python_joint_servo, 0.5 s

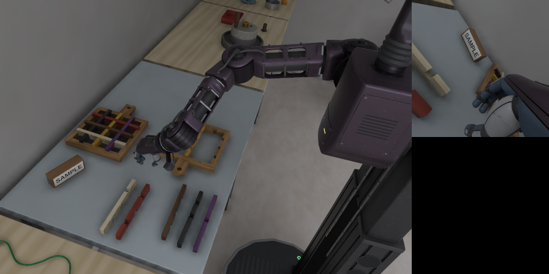R joints 80 0 -113 72 42 -72 89, 572 55 921, 6 -22 -97, 100 -1 6, 25, tips 13 21 105, 20 58 106, 5 58 105, -8 33 55, -18 32 50. Torso joints 760. Base. Camera 309 688 1653, 11 -73 -67, -96 -24 10
arm.servo_j([1.390, 0.004, -1.975, 1.251, 0.728, -1.250, 1.547])
arm.gripper.move(0.025)
arm.move_thumb(0.013, 0.021, 0.105)
arm.move_index(0.020, 0.058, 0.106)
arm.move_middle(0.005, 0.058, 0.105)
arm.move_ring(-0.008, 0.033, 0.055)
arm.move_little(-0.018, 0.032, 0.050)
torso.move(0.760)
base.move(0.000, 0.000, 0.000)

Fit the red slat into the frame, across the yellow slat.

arm.servo_j([1.371, -0.023, -1.962, 1.200, 0.716, -1.243, 1.522])
arm.move_index(0.020, 0.059, 0.106)
arm.move_ring(-0.009, 0.034, 0.055)
arm.move_little(-0.017, 0.032, 0.050)
